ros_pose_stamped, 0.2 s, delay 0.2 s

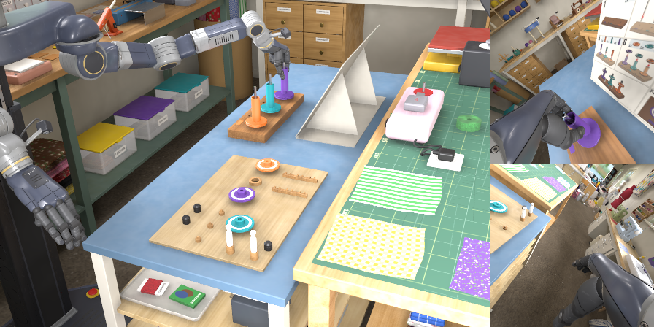R 457 -257 173, 0 0 -100, 100 0 0, 96, tips 15 -12 123, 21 106 124, 4 106 125, -13 107 122, -28 104 102. L 375 829 121, 14 2 -99, -1 -100 -2, 10, tips 23 -29 124, 15 -63 125, 7 -45 63, -10 -43 56, -22 -42 51. Base. Camera 1282 -827 808, -48 73 -48, 85 53 -5
right_pose: {position: {x: 0.4571, y: -0.2570, z: 0.1730}, orientation: {x: -0.707, y: -0.707, z: 0.001, w: 0.001}}
right_gripper: {position: 0.0960}
right_thumb: {thumb_x: 0.0150, thumb_y: -0.0119, thumb_z: 0.1231}
right_index: {index_x: 0.0211, index_y: 0.1056, index_z: 0.1242}
right_middle: {middle_x: 0.0040, middle_y: 0.1062, middle_z: 0.1253}
right_ring: {ring_x: -0.0125, ring_y: 0.1067, ring_z: 0.1216}
right_little: {little_x: -0.0282, little_y: 0.1044, little_z: 0.1022}
left_pose: {position: {x: 0.3751, y: 0.8294, z: 0.1213}, orientation: {x: -0.998, y: 0.007, z: -0.068, w: 0.011}}
left_gripper: {position: 0.0102}
left_thumb: {thumb_x: 0.0227, thumb_y: -0.0285, thumb_z: 0.1243}
left_index: {index_x: 0.0152, index_y: -0.0625, index_z: 0.1253}
left_middle: {middle_x: 0.0068, middle_y: -0.0448, middle_z: 0.0625}
left_ring: {ring_x: -0.0104, ring_y: -0.0430, ring_z: 0.0561}
left_little: {little_x: -0.0220, little_y: -0.0416, little_z: 0.0511}
base: {forward: 0.0000, left: 0.0000, turn_left: 0.000}

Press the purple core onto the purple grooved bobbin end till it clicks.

right_pose: {position: {x: 0.4569, y: -0.2578, z: 0.1728}, orientation: {x: -0.707, y: -0.707, z: 0.000, w: 0.001}}
left_pose: {position: {x: 0.3745, y: 0.8286, z: 0.1079}, orientation: {x: -0.997, y: 0.007, z: -0.069, w: 0.014}}
left_gripper: {position: 0.0000}
left_thumb: {thumb_x: 0.0207, thumb_y: -0.0525, thumb_z: 0.1163}
left_index: {index_x: 0.0193, index_y: -0.0399, index_z: 0.1164}
left_middle: {middle_x: 0.0068, middle_y: -0.0444, middle_z: 0.0629}
left_ring: {ring_x: -0.0108, ring_y: -0.0426, ring_z: 0.0556}
left_little: {little_x: -0.0214, little_y: -0.0409, little_z: 0.0513}
